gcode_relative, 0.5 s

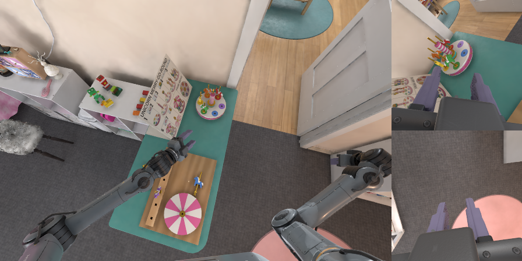R 279 -661 234, 13 -22 -97, -29 -94 18, 30. L 462 -5 240, 66 -63 -41, -64 -19 -75, 50. Base. Head -6 69. Camera 216 -6 960, 36 -4 -93, -10 -100 0

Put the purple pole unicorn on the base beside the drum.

T2 G91 G1 X-18.2 Y71.2 Z-8.8 A34.5 B3.2 C-19.7 S49.6
